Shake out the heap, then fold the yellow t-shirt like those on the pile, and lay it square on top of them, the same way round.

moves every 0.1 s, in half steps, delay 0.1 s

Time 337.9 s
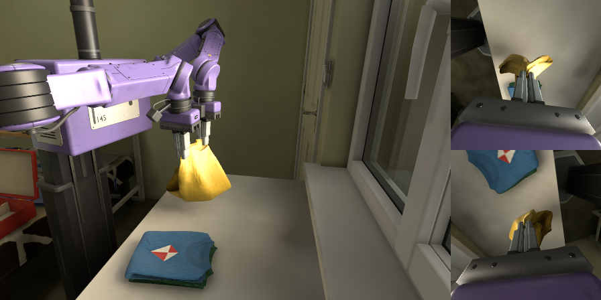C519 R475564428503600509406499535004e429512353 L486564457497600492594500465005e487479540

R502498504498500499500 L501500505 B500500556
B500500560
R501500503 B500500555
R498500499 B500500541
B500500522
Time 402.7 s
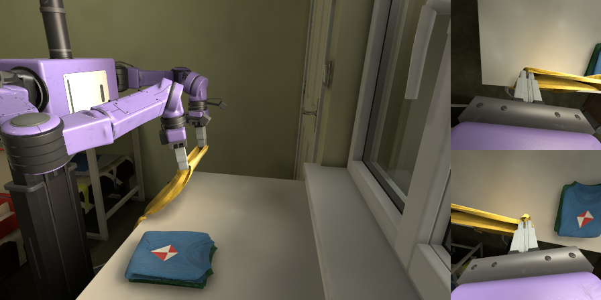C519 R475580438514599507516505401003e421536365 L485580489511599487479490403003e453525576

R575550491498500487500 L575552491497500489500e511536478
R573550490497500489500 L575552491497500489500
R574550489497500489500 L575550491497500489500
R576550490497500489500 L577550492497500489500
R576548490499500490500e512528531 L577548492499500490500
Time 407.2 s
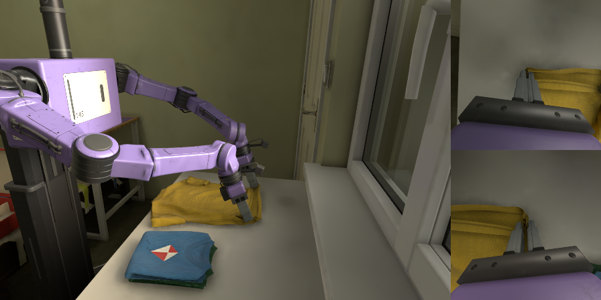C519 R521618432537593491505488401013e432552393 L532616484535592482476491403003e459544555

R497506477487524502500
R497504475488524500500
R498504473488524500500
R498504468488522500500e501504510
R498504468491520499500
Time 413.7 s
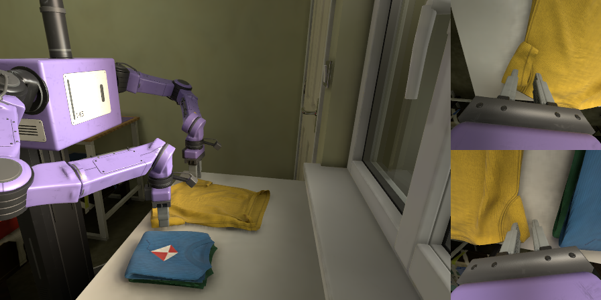C519 R458618426498600509516509402028e403554359 L475616495500600500473500404034e452540573

R500512500
L500504500
hold
hold
R500502504500500500473 L501500505500500500467
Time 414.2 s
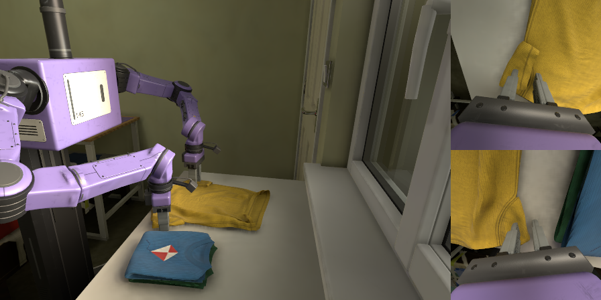C519 R458620426499600509516509402028e403555359 L474618495500600500473500404034e452540573

R498504511 L503500511
R498504515 L503500518e490502513
R497506517 L505500519e489502514
hold
R498506508 L502500508
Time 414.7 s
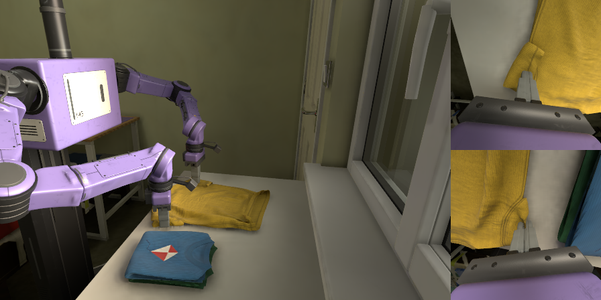C519 R457620428499600509516509402005e404556360 L475618498500600500473500404000e450540575

hold
hold
hold
R500502500 L501490503497500501500
R499498497 L501480505495500501500
R501494494 L502472508492500502500
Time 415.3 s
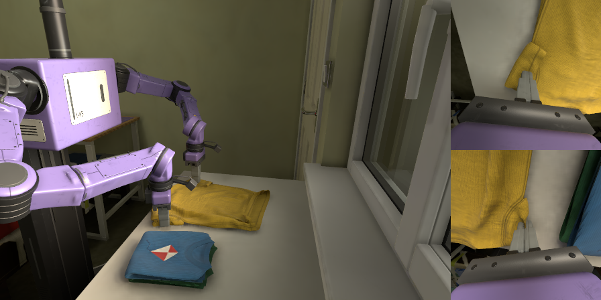C519 R457620429499600509516509402005e404556360 L475618499500600499473499404000e450540577

R501490491 L502470508489500503500
R501488491 L501468510489500503500
R501488491 L501470510489500503500
L500478507
hold
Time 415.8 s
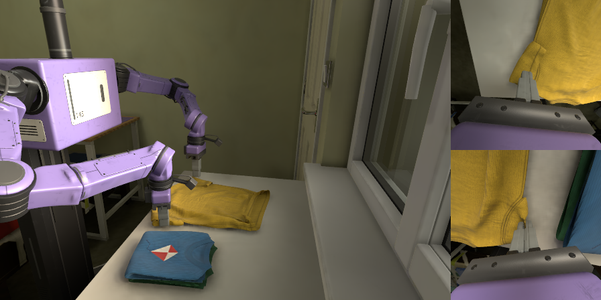C519 R457618427499600509516509402004e404554359 L475612501499600492473492404000e447536581

R501498498
L500498500
hold
hold
L496500495503500499533
L490502489505500499500
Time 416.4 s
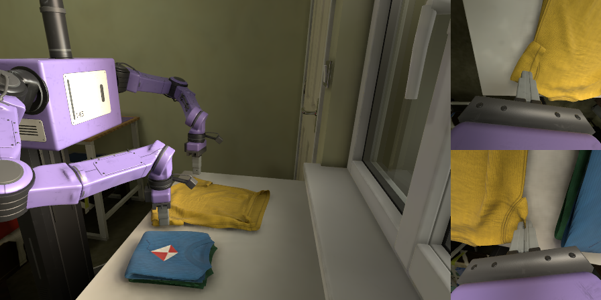C519 R458618427499600509516509402004e404554359 L475611501498600491474491404003e447536582

L481504484511502497500
L476508481514500497500
L474514482513500498500e518514474
L475522483508500498500
L481528489505500499500
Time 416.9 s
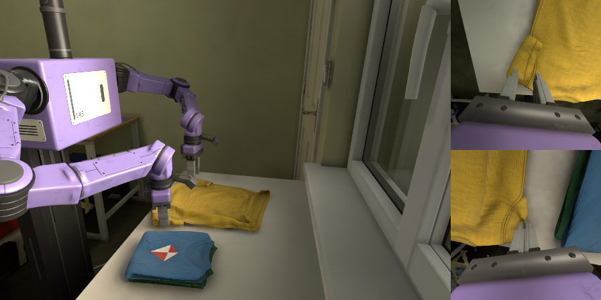C519 R458618427499600509516509402004e404554359 L472612498500600498473498404033e449537578

L488534493
L495532497
L498528499
L500518500
hold
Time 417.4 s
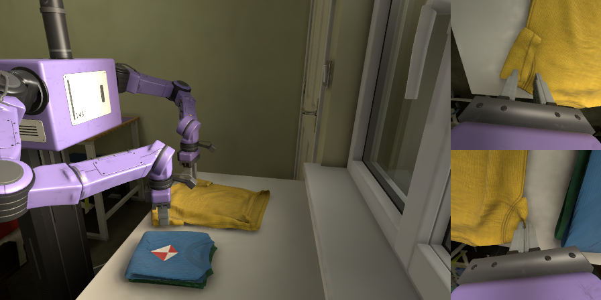C519 R458618427499600509516509402004e404554359 L470618497500600500473500404033e451540575

hold
hold
hold
L500500504500500500467
L501502510
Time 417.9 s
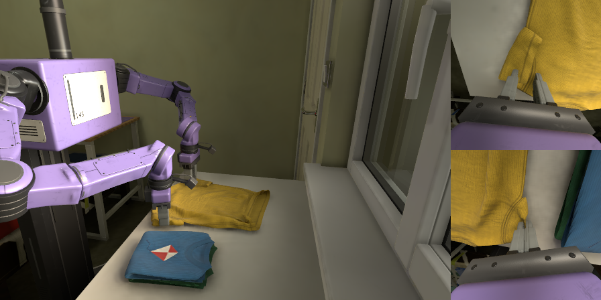C519 R458618427499600509516509402004e404554359 L470619497500600500473500404019e450541575

L502502515
L504502516
hold
L502502508
hold
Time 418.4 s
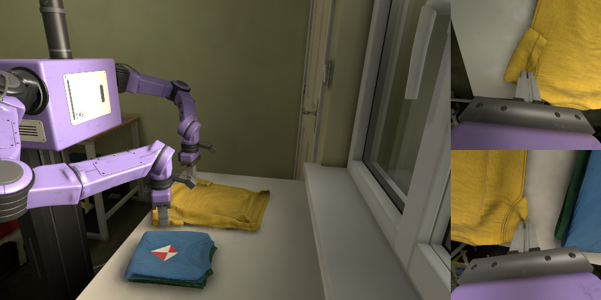C519 R458618427499600509516509402004e404554359 L470619499500600500473500404002e449540577

hold
hold
L502492504497500501500
L503482507495500501500
L505474508492500502500
L505470508489500503500e481492524
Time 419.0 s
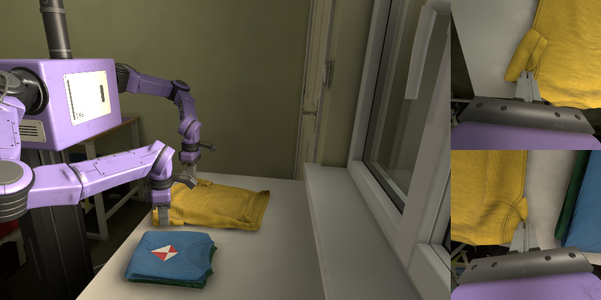C519 R458618427499600509516509402004e404554359 L471617500500600498473498404002e448539579

L507468509489500503500
L505470508489500503500
L503478507
L502488504
hold
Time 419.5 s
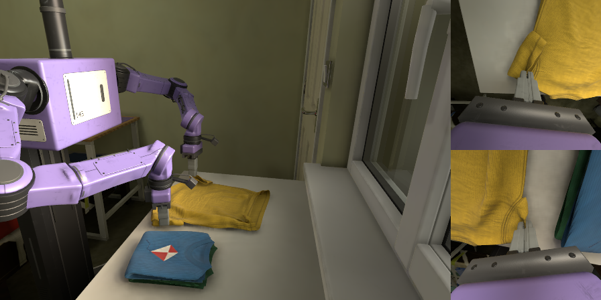C519 R458618427499600509516509402004e404554359 L472612501498600492473491404002e445537583

hold
hold
R500498500502500501500 L505488499497498501500
R500498500504500500500 L510476499496496502500
R500498500509500501500 L518460497492494502500
R500500500512500503500 L522450494491492504500
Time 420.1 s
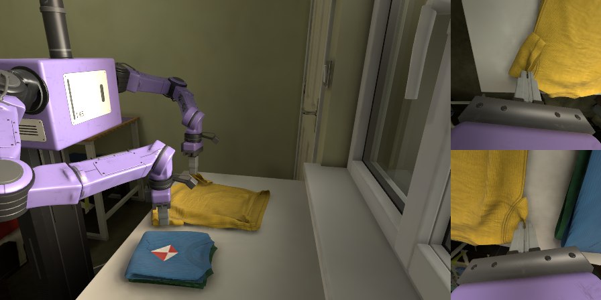C519 R458618427498599510516510402004e403554358 L473609501498599490474490404002e445535584

R500498500515500502500 L523446493489490503500
R500498500515500502500 L519450492491488504500
R500498500515500502500e482506491 L512456484496484502500
R500500500515500502500 L504462474503480502500
R498500499515500502500 L497468459509478501500
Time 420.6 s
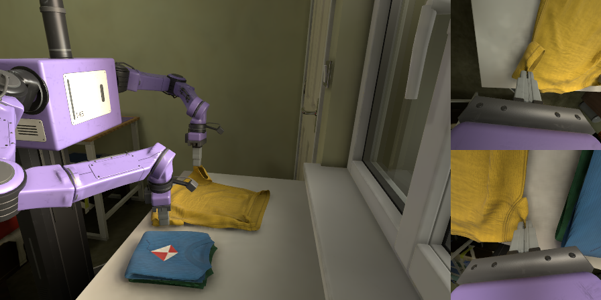C519 R458617427497598519516520403004e400554357 L476600500497599484482484403002e446532584

R500500500515500502500 L493472445512478500500e544494449
R500498500515500502500 L487478436512476500500e548496440
R500498500514500504500 L486484433512476500500e548496435
R500498500512500503500 L484494437513476498500e545496432
R500498500512500503500 L485500440513478498500e543494428
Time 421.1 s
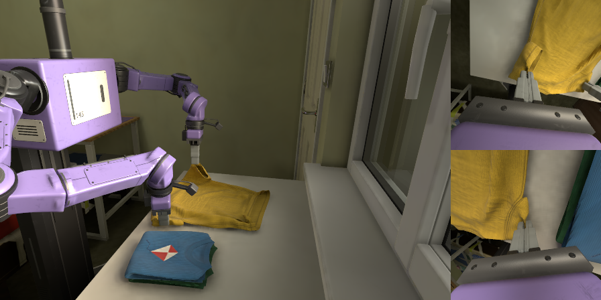C519 R458617427495596529516529406004e398555356 L475595489499600492498492400002e455531572

R500500500513500501500 L483510443514478497500e539496428
R500500500513500501500 L483514443514478497500e535500426
R500500500513500501500 L483522446514478497500
R500498500512500503500 L483524446514478497500
R500498500512500503500 L487528448514478497500
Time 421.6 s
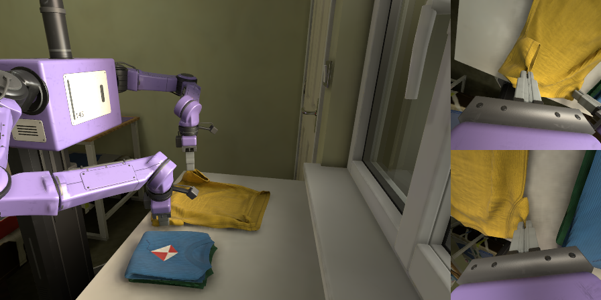C519 R458617427494593537516538409004e396555355 L471598477501600501513501401002e462531557

R500498500512500503500 L488528451514480497500
R498500499511500502500 L488534453512482496500
R498498499509500501500 L487536455512482496500e510516429
R500498500507500500500 L488542458510482494500
R500498500506500501500 L487544460510484494500
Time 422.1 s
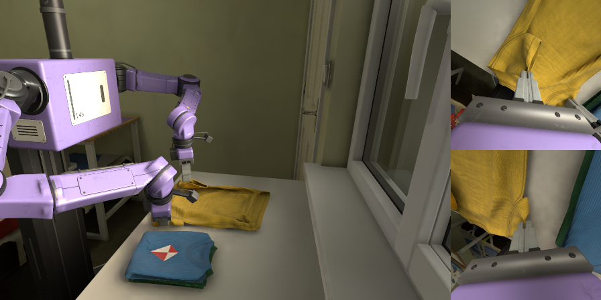C519 R458617427493590544515544412004e394555354 L469604468502599511527510404002e465532542

R499500502506500501500 L490548462510484494500
R500500500 L491548464512486496500
L492540470509488496500
L494532478508490495500
L497520486504494498500
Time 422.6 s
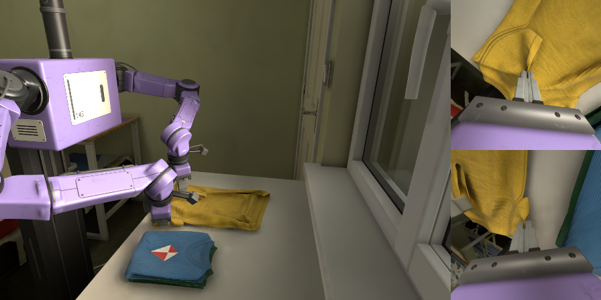C519 R458617427492588546515547413004e394555354 L467612461504598518536516408002e465535532

hold
hold
hold
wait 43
L496502500502502501500
L490502501502504501500
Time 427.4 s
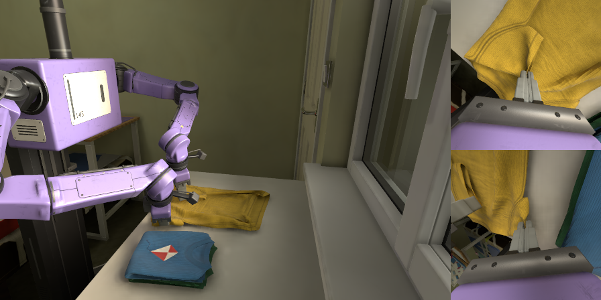C519 R458617427492588546515547413004e394555354 L467615459504598520538517409002e465536528

L486504501502506501500
L484504500502508501500
L482504499501508503500e498508499
L484504500501508503500e498510503
L488502500
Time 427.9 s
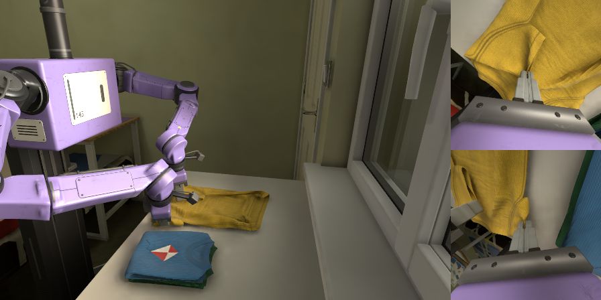C519 R458617427492588546515547413004e394555354 L464616459504598521534518408002e465537528

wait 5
L500500500
hold
hold
hold
hold
L499498497500500500516
hold
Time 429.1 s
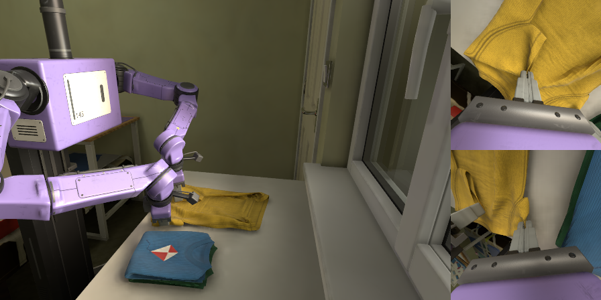C519 R458617427492588546515547413004e394555354 L463616459504598521532518407002e464537528

L499498497
L499496497
L498484496497502501500
L499466495495506501500
L499448497489510503500
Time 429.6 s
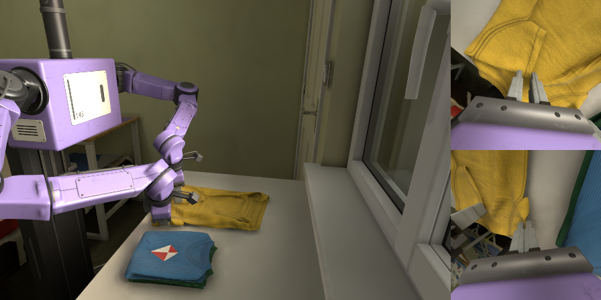C519 R458617427492588546515547413004e394555354 L463614458504598520532518407018e465536528

L502436508486514503500e507476544
L507434535483518506500e504480579
L514438562480522507500e497486615
L520448587479524508500e486490636
L524456600477524507500e472496644
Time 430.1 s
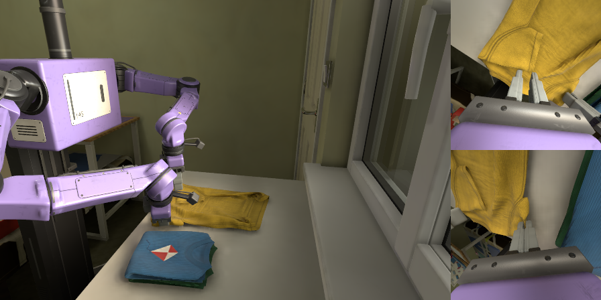C519 R458617427492588547515547413004e394555354 L464603464503600509520508402018e465532544

L524466600478524506500e460498644
L523472598479524504500e451502634
L522478595480524502500e441502626
L522480595481526500500e434500619
L523482598481526500500e427494610
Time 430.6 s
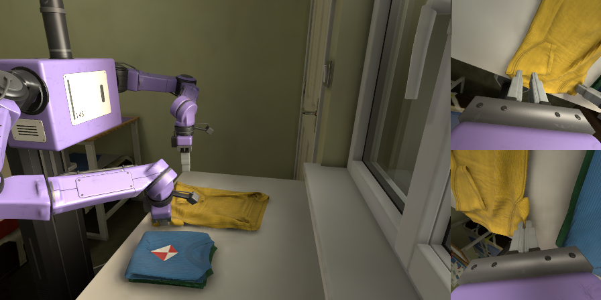C519 R458617427492588547515547413004e394555354 L469596483500600493504493400018e455532571

L523484598481526500500e421490604
L523486598481526500500e418488595
L523490598483524501500e419486582
L521492585484522500500e426490565
L516496568487518502500
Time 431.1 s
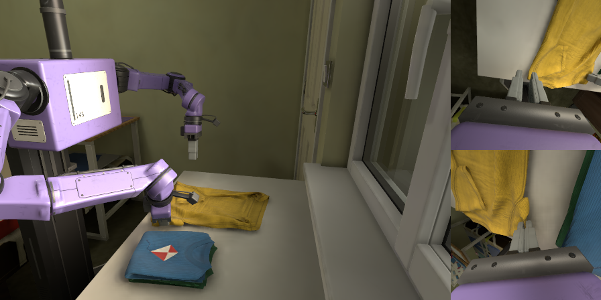C519 R458617427492588546515547413004e394555354 L473593502497598481487480403018e439530590

L511498544
hold
R500500500
hold
hold
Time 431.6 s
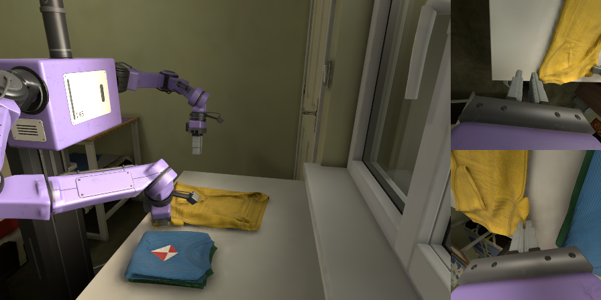C519 R458617427492588546515547413004e394555354 L475593509495597476480476405018e435529594

hold
R500490504496504500500
R502478508491506499500
R503464514485512498500e515492502
R507454520479514497500
R507452527476518497500
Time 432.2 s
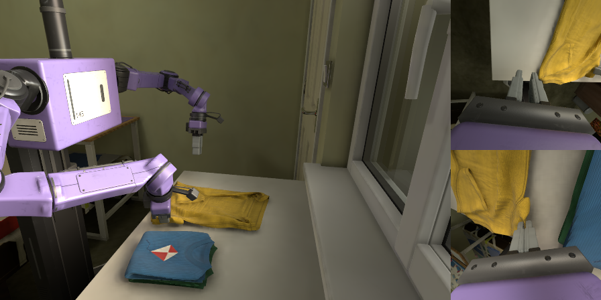C519 R458613428495591542511542410004e396553354 L475593509495597477481476405018e435529593

R509454531473518498500
R509460536474522501500
R510464541476524502500
R512470547476526502500
R511474551476526502500e568492545
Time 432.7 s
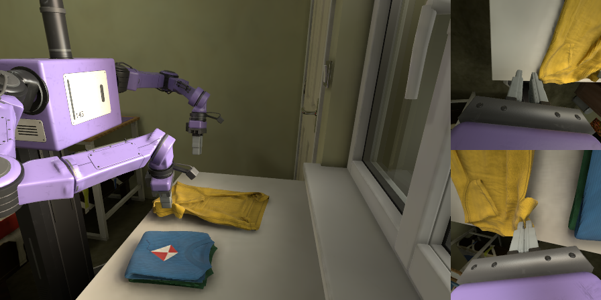C519 R460605435500597526498526403004e406551358 L475593509495597477481476405018e435529593

R512478554474526501500e571492552
R512484554474526501500e573490557
R510490553475526503500e572486562
R510498550475526503500e569482567
R508504549475526506500e566482570
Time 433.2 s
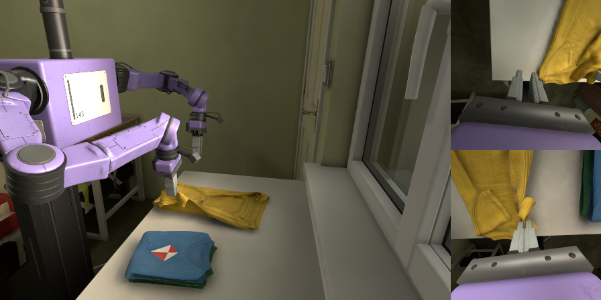C519 R462601445501600509481509402004e420548369 L475593509495597477481476405018e435529594

R506510548475526506500e561482574
R506516548474526508500e558484579
R506518545474526508500
R507520544474524508500
R503522541476524509500
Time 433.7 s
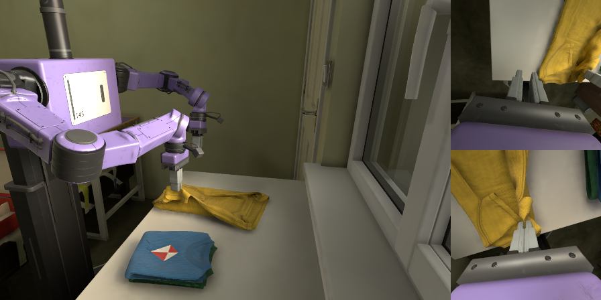C519 R463604455496600491464491407004e431545385 L475593509495597477481476405018e435529593

R502526539475524511500
R502530536477524512500
R503534534476524513500
R502536532478522513500e517506589
R502532527479520511500e508510577
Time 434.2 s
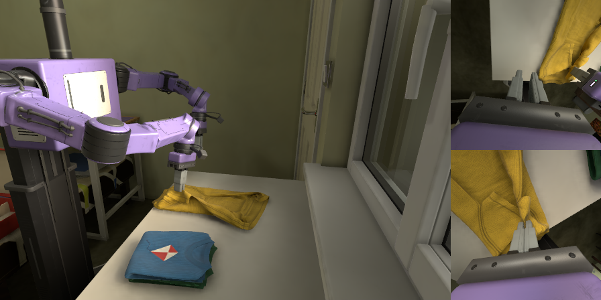C519 R464609462487597478452474416004e437543399 L475593509495597477481476405018e435529593

R499528521485516510500
R499518513490510506500
hold
hold
hold
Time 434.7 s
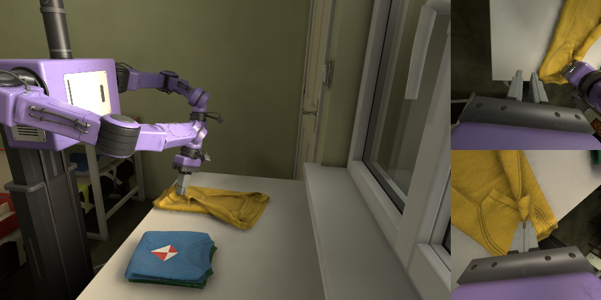C519 R464614466478593469446463424004e438544410 L475593509495597477481476405018e435529594

hold
R504502498507498497500
R509502493511494493500
R512502491515492490500
R512502491516492489500
R513502489516492489500
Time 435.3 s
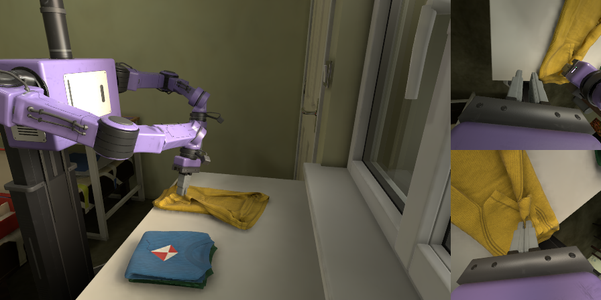C519 R465615465482595474447469421004e437546406 L475593509495597477481476405018e435529594

R512502491516492489500
R509502493512494491500
hold
hold
hold
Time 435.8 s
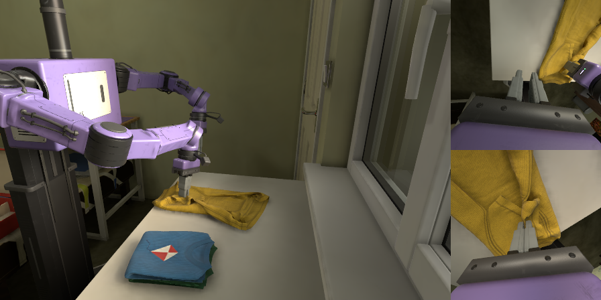C519 R467615464489598482449479417004e436547400 L475593509495597477481476405018e435529594

hold
R500500500500500500526
hold
hold
hold
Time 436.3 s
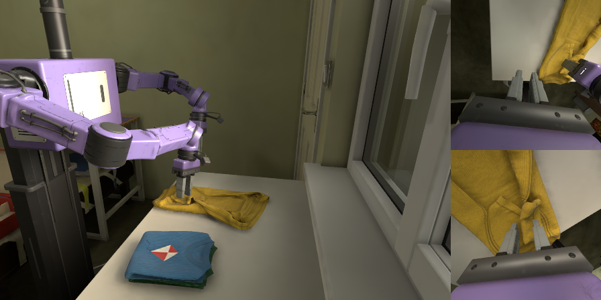C519 R467615464489598482449479417030e436547400 L475593509495597477481476405018e435529594

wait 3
R500492500504496498500
R500482500507492497500
R500470500513486494500e492500470
R499464497517482491500e488502458
R498462496522480490500e481506447
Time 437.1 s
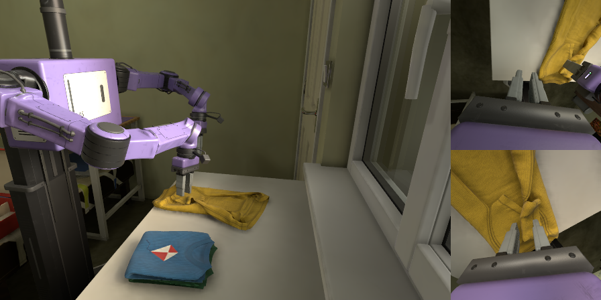C519 R467612464493599487454485413030e435547396 L475593509495597476481476405018e435529594

R500464493526480488500e478508440
R498468487528480489500e471512436
R498474485528480489500
R496480484522482490500
R496486484519486492500
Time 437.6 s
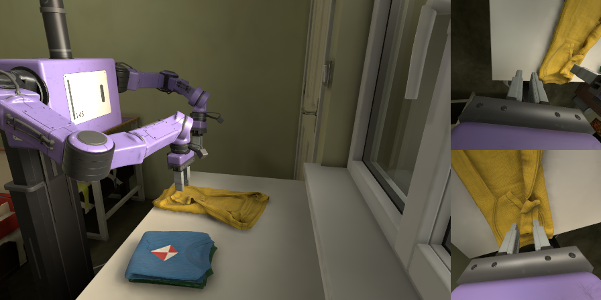C519 R467605462501600504466505406030e429549384 L475593509495597477481476405018e435529594

R497492489512490496500
hold
hold
hold
hold
R504506489497506501500
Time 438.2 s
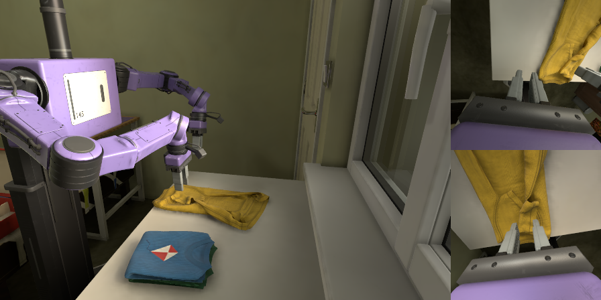C519 R467604460503599510470510405030e427550380 L475593509495597477481476405018e435529594

R512512477496510502500
R519524465492518502500
R521534461491524504500e497506501
R517546468488522504500e498514508
R510554480488518504500e500520516
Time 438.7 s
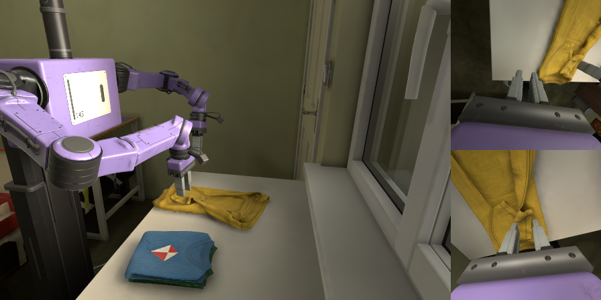C519 R470609454502600505459505409030e426550380 L475593509495597477481476405018e435529594

R503552490491512504500
R502544497493510503500
R500528500
hold
hold
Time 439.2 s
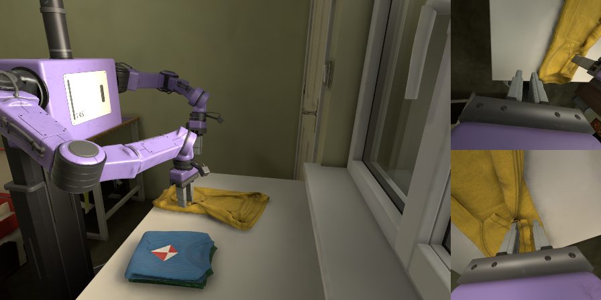C519 R470617453500600500454500411030e427553382 L475593509495597477481476405018e435529594

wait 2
R502502504500500500490
R505504508500500500490
R506506513500500500490
R508504514
R506502513
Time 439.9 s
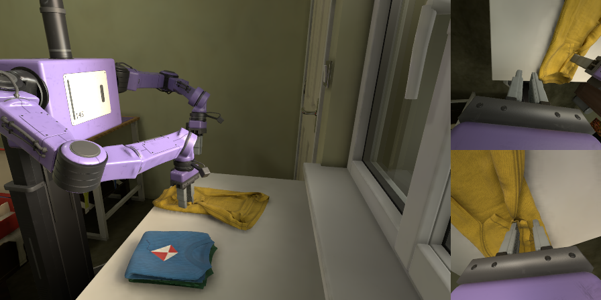C519 R471618455500600500453500411025e427553384 L475593509495597477481476405018e435529594

R505502508500500500490
R501502503500500500490
R500500500500500500495
R500500500500500500495
hold
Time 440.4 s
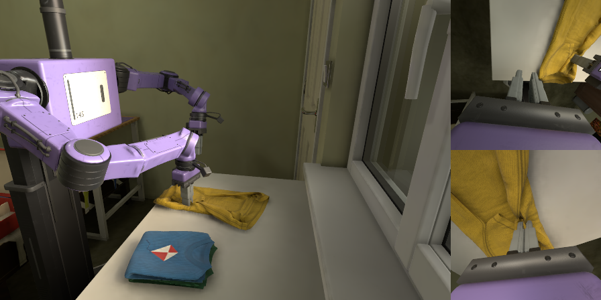C519 R471618456500600500453500411005e428553385 L475593509495597477481476405018e435529594

hold
R502492504500502500500
R505484508500504500490
R504476512500506500500e505496508
R504474512500508500500
R506472513500508500500
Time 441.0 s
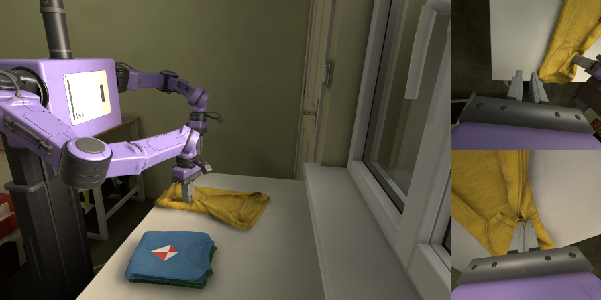C519 R472615457500600500451500413004e429552386 L475593509495597477481476405018e435529594

R504474512500508500500
R505480508
R502490504500504500500
R501496503
hold
